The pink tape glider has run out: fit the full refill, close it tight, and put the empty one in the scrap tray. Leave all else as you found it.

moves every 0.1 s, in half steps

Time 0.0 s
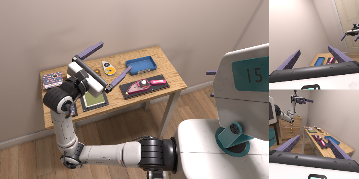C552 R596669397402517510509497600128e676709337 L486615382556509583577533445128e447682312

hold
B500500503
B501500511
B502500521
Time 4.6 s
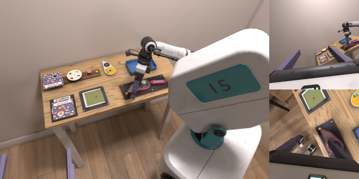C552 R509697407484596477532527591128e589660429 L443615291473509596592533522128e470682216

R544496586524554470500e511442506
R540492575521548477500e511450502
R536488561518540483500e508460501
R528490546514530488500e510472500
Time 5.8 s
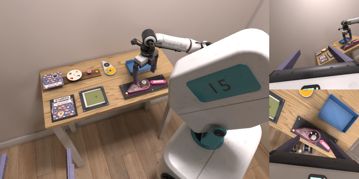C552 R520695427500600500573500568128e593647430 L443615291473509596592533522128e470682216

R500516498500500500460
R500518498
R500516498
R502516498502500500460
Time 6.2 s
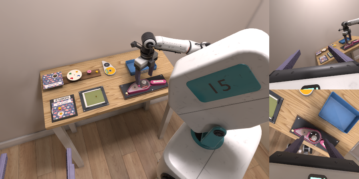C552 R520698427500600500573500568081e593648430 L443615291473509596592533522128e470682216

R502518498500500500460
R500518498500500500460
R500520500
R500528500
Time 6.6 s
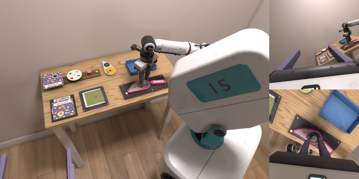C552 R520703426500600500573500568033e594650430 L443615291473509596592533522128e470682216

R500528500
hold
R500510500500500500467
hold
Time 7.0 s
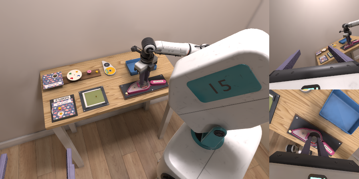C552 R520705426499600501573500568025e594651431 L443615291473509596592533522128e470682216

hold
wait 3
R500508500500456498500
R500508500500414498500
R500508500500400498500
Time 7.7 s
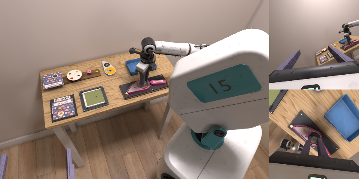C552 R520705426499600500548500587025e594652431 L443615291473509596592533522128e470682216

R500508500500398498500
R502508500500398500500
R502508500500398500500
R500508500502398498500
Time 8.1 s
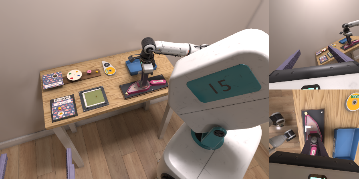C552 R520705426499600500475500597025e594652431 L443615291473509596592533522128e470682216

R500508502502398498500
R500508502500398500500
R500508502500398500500e504498501
R500508502500398500500e500498500
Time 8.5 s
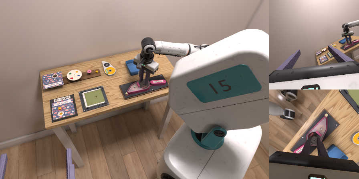C552 R520705426500600500415500552025e594652430 L443615291473509596592533522128e470682216

R500508502500398500500e500502500
R500508502500398500500e502502502
R500510502500398500500e502500500
R500510502500398500500
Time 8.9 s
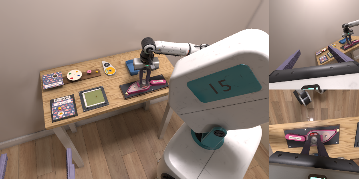C552 R520705426500600500402500479025e594651431 L443614291473509596592533522128e470682216

R498510502500398500500
R498510502500398500500
R498510502500398500500
R498510502500398500500
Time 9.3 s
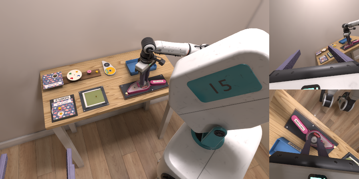C552 R521705426500600500444500417025e594651430 L444615291473509596592533522128e470682216

R498510500500404500510
R498510500500440500507
hold
R498510500500496500500
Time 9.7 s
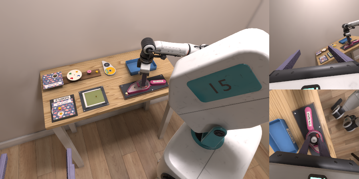C552 R520706426500600500486500401035e594652430 L443615291473509596592533522128e470682216

R500500500500506502500
R500498500502546502500
R500500500500588500500
R500500500500606500500
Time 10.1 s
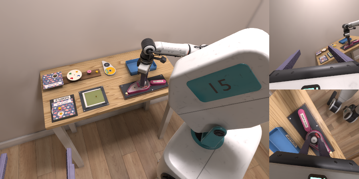C552 R520706426500600500454500411032e594652431 L443615291473509596592533522128e470682216

R500500500500610500500e500494502
R500500500500610500500
R500498500500610500500
R500500500498612500500
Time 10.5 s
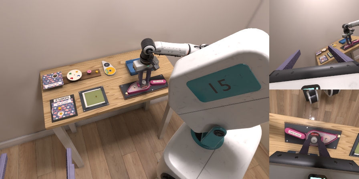C552 R520706426500600501403500474032e594652430 L443615291473509596592533522128e470682216

R500500500498612500500
R500500500500610500500
R500500500500610500500
R500500500500610500500
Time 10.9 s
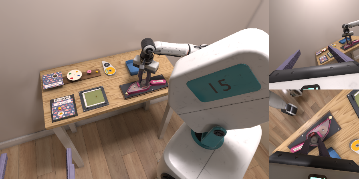C552 R520706426500600500416500555032e594652430 L443615291473509596592533522128e470682216

R500500500500610500500
R500502500500610500500e502496502
R500502500500610500500
R500500500500610500500
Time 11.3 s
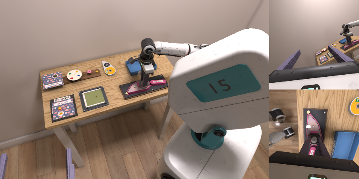C552 R520706426500600500485500599032e594652430 L443615291473509596592533522128e470682216

R500498500500610500500
R500500500500610500500
R500500500500610500500
R500500500500610500500
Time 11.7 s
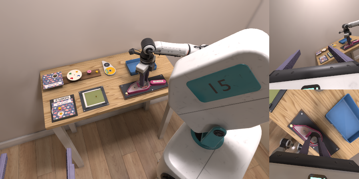C552 R520706426500600500563500578032e594652430 L443615291473509596592533522128e470682216

R500500500500612500500
R500500500500612500500e500494502
R500500500500610500500
R500500500500610500500
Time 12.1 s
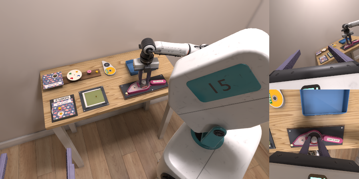C552 R520706426500600500600500504032e594652431 L443615291473509596592533522128e470682216

R500500500500610500500
R500500500500610500500
R500500500500602500500
R500500500500564498500
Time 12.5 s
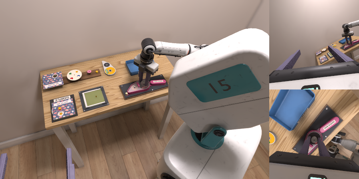C552 R520706426499600500572501430032e594652431 L443615291473509596592533522128e470682216

hold
R500500500500504500500
R500500500500500500468
hold
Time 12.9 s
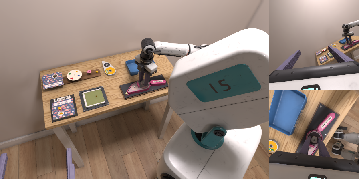C552 R520706426500600500564500423032e594652430 L443615291473509596592533522128e470682216

hold
hold
hold
hold
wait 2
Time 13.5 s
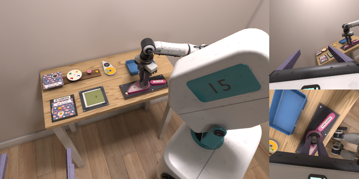C552 R520706426500600500565500424025e594652430 L443615291473509596592533522128e470682216

R500500500500454500500
R500500500500406500500
R500500500500390500500
R500500500500390500500
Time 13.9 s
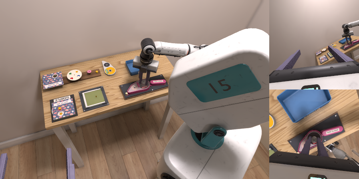C552 R520706426500600500598500479025e594652430 L443615291473509596592533522128e470682216

R500500500500390500500
R500502500500390500500e504496501
R500502500500390500500
R500502500500390500500
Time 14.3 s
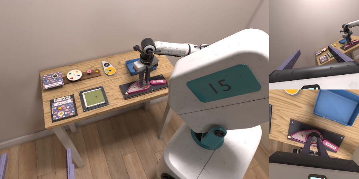C552 R520706426500600500581500558025e594652430 L443615291473509596592533522128e470682216

R500502500500390500500
R500502500500390500500
R500502500500388500500
R500502500500388500500
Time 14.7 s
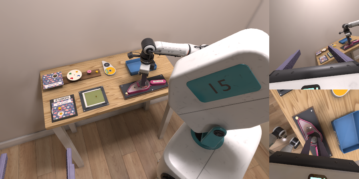C552 R520706426500600500510500599025e594652431 L443615291473509596592533522128e470682216

R500502500500390500500
R500502500500390500500
R500502500500390500500e500494502
R500502500500390500500
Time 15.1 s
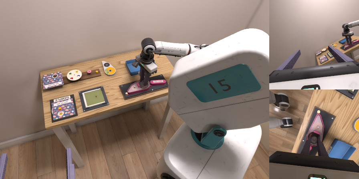C552 R520705426500600500433500575025e594652431 L443615291473509596592533522128e470682216

R500502500500390500500
R500502498500388500500
R500502498500388500500
R500502498500390500500
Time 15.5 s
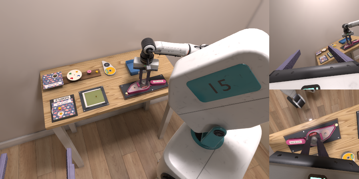C552 R520705427500600500401500511025e594652431 L443615291473509596592533522128e470682216

R500502500500390500500
R500502500500390500500
R500502500500390500500
R500502500500388500500
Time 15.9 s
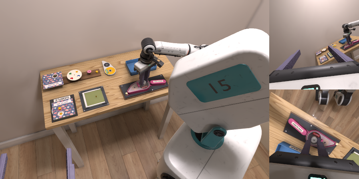C552 R520705426500600500425500434025e594652430 L443615291473509596592533522128e470682216

R500502500500388500500e500496502
R500502500500398500510
R500502500500436500507
hold
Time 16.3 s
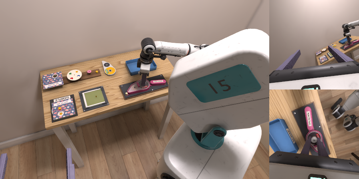C552 R520705426500600500487500401031e594652430 L443615291473509596592533522128e470682216

hold
R500500500502508500500
R500500500502546500500
R500500500500588500500
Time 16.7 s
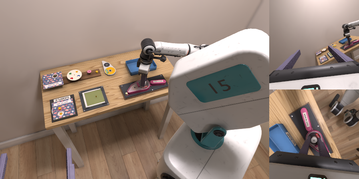C552 R520706426500600501464501407032e594652430 L443615291473509596592533522128e470682216

R500500500498608500500
R500500500500610500500
R500500500500610500500
R500500500500610500500e502496502
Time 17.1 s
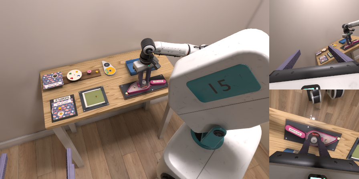C552 R520706426500600500407500464032e594652430 L443615291473509596592533522128e470682216

R500500500500612500500
R500500500500612500500
R500500500500610500500
R500500500500610502500
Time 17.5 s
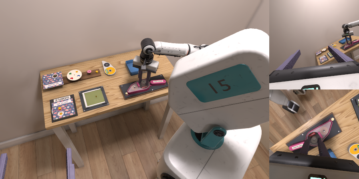C552 R520706426500600500411500546032e594652430 L443615291473509596592533522128e470682216

R500500500500610502500
R500500500500610500500
R500500500500610500500e500494502
R500500500500610500500
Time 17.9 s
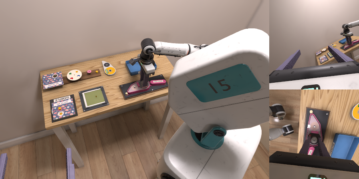C552 R520706426500600500475500597032e594652430 L443615291473509596592533522128e470682216

R500500500500610500500
R500500500500610500500
R500500500500610500500
R500500500500610500500
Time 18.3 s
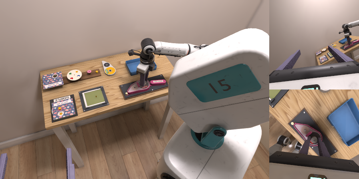C552 R520706426500600500555500584032e594652430 L443615291473509596592533522128e470682216

R500500500500610500500
R500500500500610500500
R500500500500610500500
R500500500500612500500e500494502
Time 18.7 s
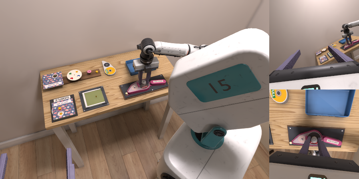C552 R520706426500600500599500515032e594653430 L443615291473509596592533522128e470682216

R500500500500612500500
R500500500500610500500
R500500500500610500500
R500500500500602500500
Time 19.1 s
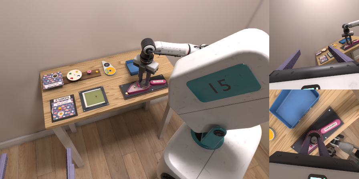C552 R520706426500600500578500437032e594652430 L443615291473509596592533522128e470682216

R500500500500564500500
hold
hold
R500500500500500500468
hold
